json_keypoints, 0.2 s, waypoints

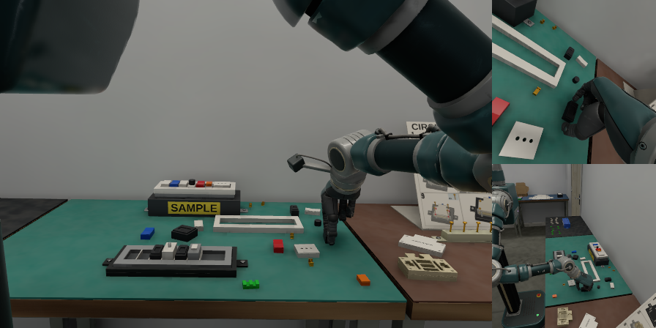R 485 -373 18, 0 1 -100, 99 -11 0, 32, tips 15 14 124, 15 79 125, 6 43 74, -10 40 66, -22 39 60. Base. Camera -224 -176 309, 98 -1 -19, -1 -100 2
{"arm": {"points": [485.3, -373.4, 137.9, 459.5, -369.7, 18.0, 510.7, -375.4, 17.8], "thumb": [15.3, 14.4, 124.3], "index": [15.3, 78.8, 125.0], "middle": [5.9, 43.3, 74.2], "ring": [-10.1, 40.1, 65.9], "little": [-21.5, 38.8, 59.6]}, "base": [0.0, 0.0, 0.000]}

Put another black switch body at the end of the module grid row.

{"arm": {"points": [485.6, -373.1, 140.1, 463.2, -369.9, 20.2, 507.6, -374.8, 20.1], "thumb": [15.3, 19.4, 124.3], "index": [14.8, 74.5, 125.1], "middle": [5.8, 43.2, 74.2], "ring": [-10.2, 40.1, 65.6], "little": [-21.3, 38.8, 59.7]}}
